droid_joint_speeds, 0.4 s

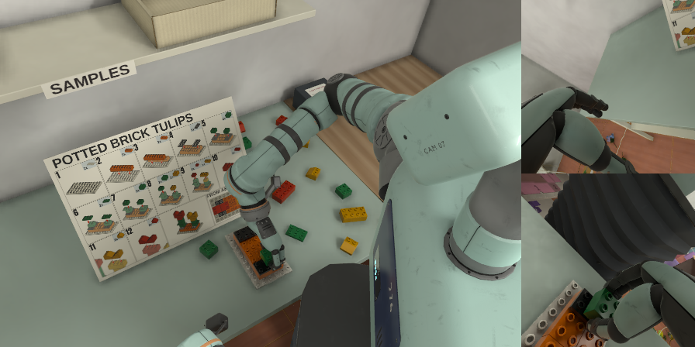R joints 23 66 -50 119 117 -82 -63, 246 -221 814, 0 2 -100, -62 78 1, 26, tips 12 20 104, 19 58 105, 5 58 105. L joints 63 54 -62 139 82 -121 132, 386 123 986, 0 0 -100, -100 0 0, 81, tips 13 10 103, 18 -89 104, 3 -90 105. Torso joints 282. Base. Camera 226 253 1630, 7 -66 -75, -99 -16 4

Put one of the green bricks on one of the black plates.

[-0.03, -0.08, -0.01, -0.05, -0.08, 0.05, -0.06, 0.86, 0.000, 0.000, 0.000, 0.000, 0.000, 0.000, 0.000, 0.000, 0.000, 0.00, 0.00, 0.00, 0.00, 0.00, 0.00, -0.01, 0.00, 0.000, 0.000, 0.000, 0.000, 0.000, 0.000, 0.000, 0.000, 0.000, 0.000, 0.000, 0.000, 0.000]
